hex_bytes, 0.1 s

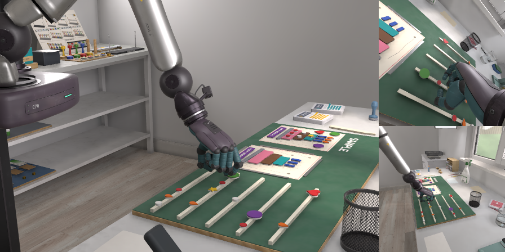R 60 426 1062, -5 100 3, 85 6 -52, 15, tips 17 26 107, 17 69 108, 6 43 74, -10 40 66, -21 39 60. Camera 1216, 0 28 96, 100 1 0

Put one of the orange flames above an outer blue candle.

6ED7928037D480C801D6C800800800800800800800800800800800800800800800
